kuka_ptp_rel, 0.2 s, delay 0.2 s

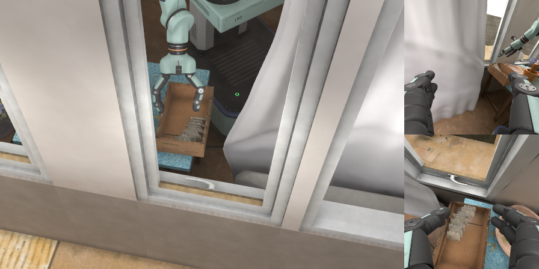R joints 77 11 31 138 32 -20 44, 404 -574 207, 45 -30 -84, -55 -84 0, 89, tips 0 -57 176, 15 55 178, -15 55 178. L joints 1 33 -13 143 82 73 -101, 476 32 298, 39 -88 -26, -88 -44 19, 152, tips 0 92 177, 15 -91 178, -15 -91 178. Torso joints 365. Camera 1337 -1118 1642, -46 32 -83, 55 83 1

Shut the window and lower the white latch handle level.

END
